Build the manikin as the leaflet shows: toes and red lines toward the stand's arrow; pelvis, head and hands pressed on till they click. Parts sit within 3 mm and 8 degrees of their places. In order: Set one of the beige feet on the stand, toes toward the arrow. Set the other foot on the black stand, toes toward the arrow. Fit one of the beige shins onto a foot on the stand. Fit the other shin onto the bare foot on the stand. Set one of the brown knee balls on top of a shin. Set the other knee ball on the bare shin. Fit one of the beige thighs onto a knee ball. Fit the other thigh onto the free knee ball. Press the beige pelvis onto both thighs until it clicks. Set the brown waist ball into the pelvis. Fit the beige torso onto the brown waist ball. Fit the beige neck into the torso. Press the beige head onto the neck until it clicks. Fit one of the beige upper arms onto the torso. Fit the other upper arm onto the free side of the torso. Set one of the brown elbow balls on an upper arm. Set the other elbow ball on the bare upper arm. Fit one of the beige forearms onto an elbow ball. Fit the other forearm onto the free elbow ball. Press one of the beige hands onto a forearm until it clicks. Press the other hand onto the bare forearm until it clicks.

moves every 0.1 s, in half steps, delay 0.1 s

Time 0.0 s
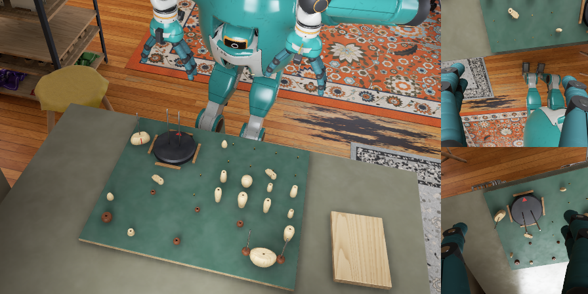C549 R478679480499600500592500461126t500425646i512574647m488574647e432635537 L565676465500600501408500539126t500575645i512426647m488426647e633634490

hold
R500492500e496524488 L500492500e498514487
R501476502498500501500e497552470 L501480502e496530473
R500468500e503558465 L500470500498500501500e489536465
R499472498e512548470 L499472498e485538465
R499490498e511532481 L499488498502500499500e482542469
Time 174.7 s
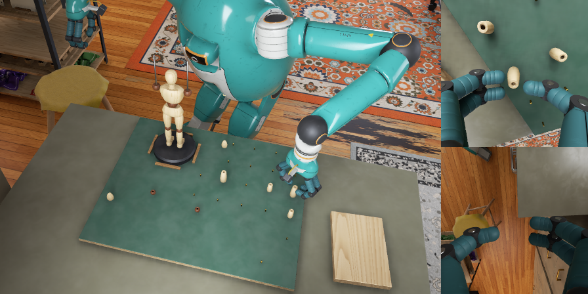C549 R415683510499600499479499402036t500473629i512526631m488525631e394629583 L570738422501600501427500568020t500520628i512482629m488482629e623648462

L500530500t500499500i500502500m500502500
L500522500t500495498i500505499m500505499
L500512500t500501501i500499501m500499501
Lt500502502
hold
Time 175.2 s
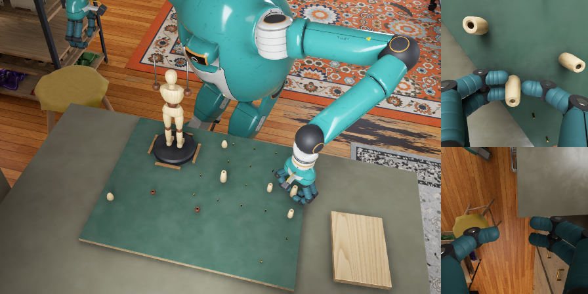C549 R415683510499600499479499402036t500473629i512526631m488525631e394629583 L570743422501600501426500567018t500518629i512483630m488483630e622647460

hold
Lt500494500i500505500m500505500
Lt500494500i500505500m500505500
Lt500495500i500505500m500505500
Lt500501500i500505500m500505500
Li500501500m500501500
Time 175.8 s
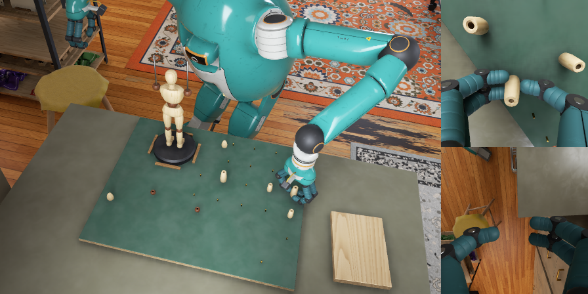C549 R415683510499600499479499402036t500473629i512526631m488525631e394629583 L570743422501600501426500567011t500515630i512486631m488486631e622647460

Lt500498498i500501499m500501499
Lt500496497m500501498
Lt500496498i500501499
Lt500496499i500503499m500503499
hold
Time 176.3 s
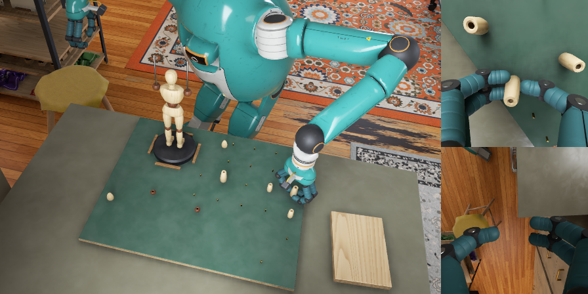C549 R415683510499600499479499402036t500473629i512526631m488525631e394629583 L570743422501600501426500567010t500515628i512487630m488487630e622647460

Lt500497499
hold
hold
L500496500
L500490500
L498478501500502500500
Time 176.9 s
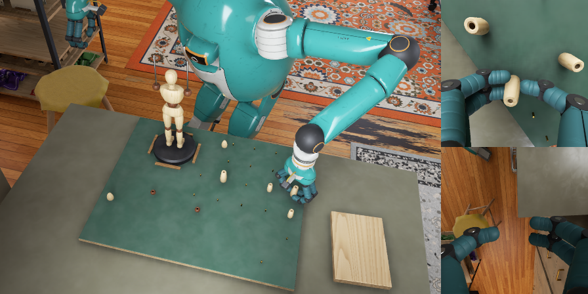C549 R415683510499600499479499402036t500473629i512526631m488525631e394629583 L570743422501600501426500567010t500514629i512487630m488487631e622647460

L495466503
L486450507500504500500
L473438513499508498500
L457430521499510498500
L446424527500512500500e498506492
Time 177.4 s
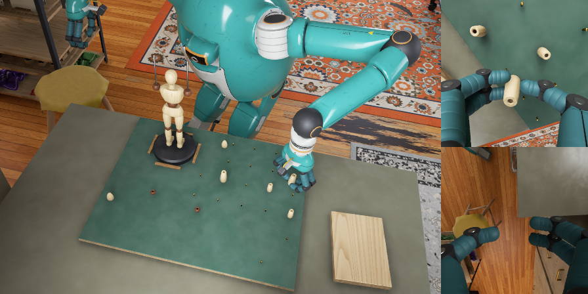C549 R415683510499600499479499402036t500473629i512526631m488525631e394629583 L566730424501600500429501571010t500514629i512487630m488487631e623647463

L443424528500512500500e494506483
L441424529499512498500e485502470
L439426530499512498500
L436424529500512500500
L437428531502512499500
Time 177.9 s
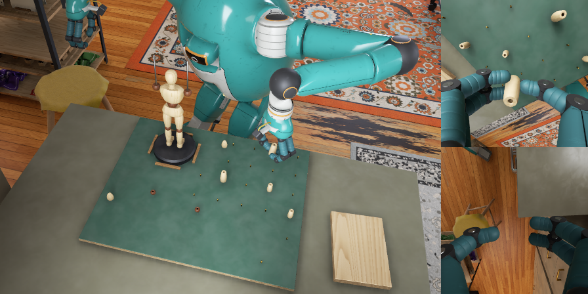C549 R415683510499600499479499402036t500473629i512526631m488525631e394629583 L549708432502600498438502578010t500514629i512487630m488487631e620647457

L437428531502512499500
L435428532500512500500
L435430532500512500500
L435430530500512500500
L435430530500512500500
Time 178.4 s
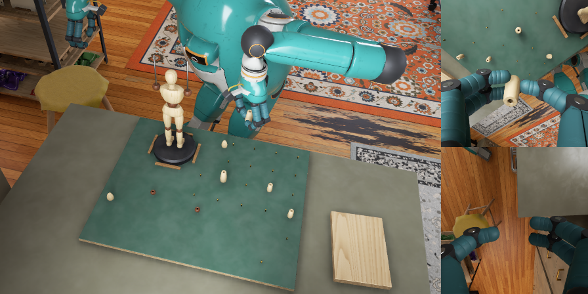C549 R415683510499600499479499402036t500473629i512526631m488525631e394629583 L530686441502600497449503586010t500514629i512487630m488487631e602640439

L435430532499512498500
L435430532501512497500e417458463
L434432533502512499500
L434432533500512500500
L434436533500512500500
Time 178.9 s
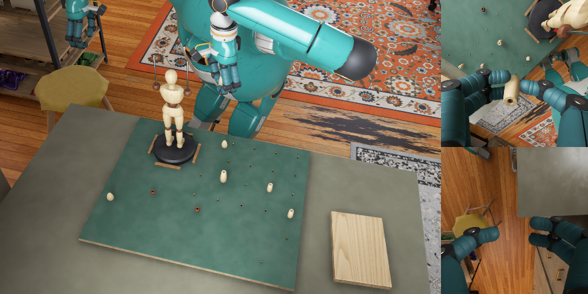C549 R415683510499600499479499402036t500473629i512526631m488525631e394629583 L512667450503600497459504591010t500514629i512487630m488487631e578629430

L434436533500512500500
L438446528499510498500
L444458528497510499500e433464509
L459480520498508501500
L473498513500506500500
